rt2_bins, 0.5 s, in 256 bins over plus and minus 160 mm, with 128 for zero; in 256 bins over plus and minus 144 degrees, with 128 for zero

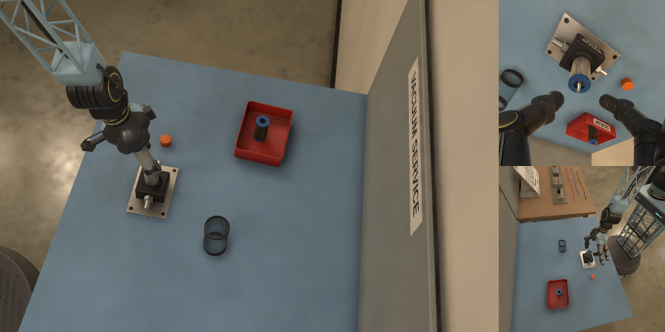R 661 105 974, 32 5 -95, -26 96 -4, 48, tips 0 -37 176, 30 123 159, 0 35 178, -30 122 159. Camera 675 -633 2078, 16 52 -84, 98 -15 10

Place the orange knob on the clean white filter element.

0 134 143 141 126 131 133 175 128 128 128 128 129 127 128 128 128 128 128 128
